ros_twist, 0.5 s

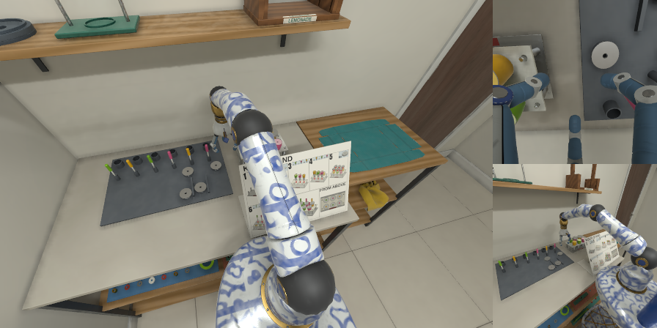R 672 74 112, 0 0 -100, 53 85 0, 74, tips 0 -45 147, 39 23 147, -39 23 146. Base. Head -14 50. Camera 15 133 764, 62 -15 -77, -23 -97 0

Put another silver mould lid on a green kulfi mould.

twist: {linear: {x: -0.052, y: 0.102, z: -0.088}, angular: {x: -0.01, y: 0.01, z: -0.19}}
gripper: {position: 0.074}
thumb: {thumb_x: 0.000, thumb_y: 0.000, thumb_z: 0.000}
index: {index_x: 0.000, index_y: 0.000, index_z: 0.000}
middle: {middle_x: 0.000, middle_y: 0.000, middle_z: 0.000}
cmd_vel: {linear: {x: 0.000, y: 0.000}, angular: {z: 0.000}}
head: {pan: 0.00, tilt: 0.00}
